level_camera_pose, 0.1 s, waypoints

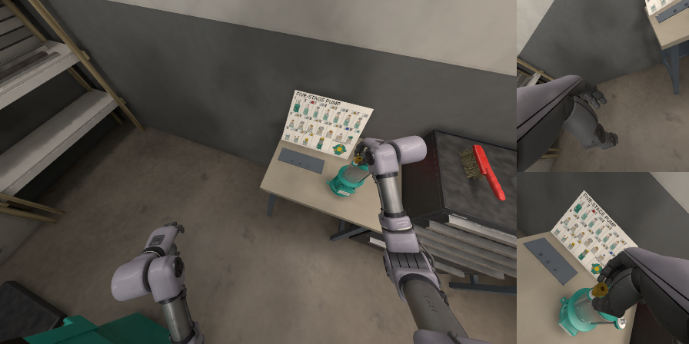R 412 588 392, 1 100 -1, 14 1 99, 28, tips 14 24 124, 22 68 125, 5 67 125, -12 42 56, -27 39 52. L -286 659 82, -5 100 -2, 12 -1 -99, 60, tips 15 -10 125, 24 -84 126, 5 -84 125, -14 -85 122, -36 -84 109. Base. Camera 1643, 0 87 49, 100 0 0
R603647348501600499514501599028t500500500i500500500m500500500r500500500l500500500 L429665270495600498512499401060t500500500i500500500m500500500r500500500l500500500 B500500500

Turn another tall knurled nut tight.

R603647348500600499429501571028i500501500r500498509l500499506 L429665270494600499512500401060
